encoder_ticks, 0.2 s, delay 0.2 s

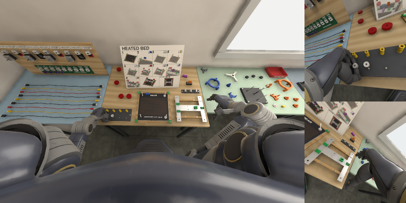R joints 30 -3 18 129 28 -98 -37, 322 -341 151, 0 0 -100, 100 0 0, 96, tips 15 -12 123, 21 106 124, 4 106 125, -13 107 122, -28 104 102. L joints -37 -42 41 110 21 -39 26, 328 317 1, 8 -18 -98, -93 -37 -1, 9, tips 18 -27 106, 19 -59 108, 6 -43 74, -10 -40 66, -21 -39 59. Torso joints 663. Base. Head 0 63. Camera 94 0 684, 45 0 -89, 0 -100 0
2392,2013,2251,3518,2363,928,1628,96,15,-12,123,21,106,124,4,106,125,-13,107,122,-28,104,102,1627,1574,2509,3298,2290,1610,2349,9,18,-27,106,19,-59,108,6,-43,74,-10,-40,66,-21,-39,59,663,0,0,2048,2047,2764

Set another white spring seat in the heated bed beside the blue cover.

2391,2014,2250,3518,2362,928,1629,96,15,-12,123,21,106,124,4,106,125,-13,107,122,-28,104,102,1626,1574,2509,3294,2290,1611,2349,3,18,-32,106,19,-57,106,6,-43,71,-10,-40,63,-21,-39,56,663,0,0,2048,2048,2763
